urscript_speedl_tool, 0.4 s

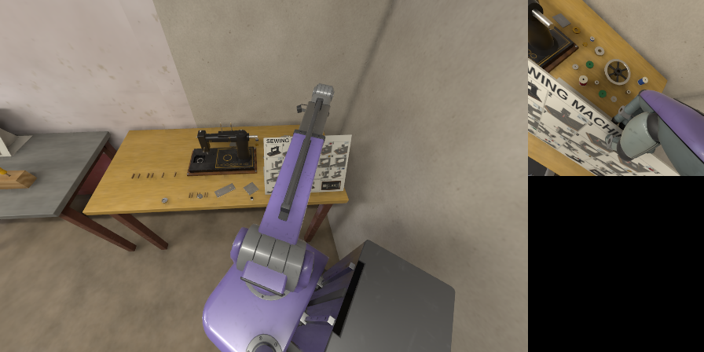R 210 621 681, 2 87 -50, -4 50 87, 5, tips 15 37 122, 24 59 122, 6 55 123, -9 31 78, -19 32 71. Base. Head -55 53. Camera 1669, 0 80 60, 100 0 0

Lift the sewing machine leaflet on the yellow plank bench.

speedl(in_tool([0.002, -0.100, 0.008, -0.36, 0.00, -0.02]), a=5)
rq_move(250)
set_thumb([0.000, 0.000, 0.000])
set_index([0.000, -0.016, -0.004])
set_middle([0.000, 0.000, 0.000])
set_ring([0.000, 0.000, 0.000])
set_little([0.000, 0.000, 0.000])
set_base([0.000, 0.000, 0.000])
set_head([0.00, 0.00])
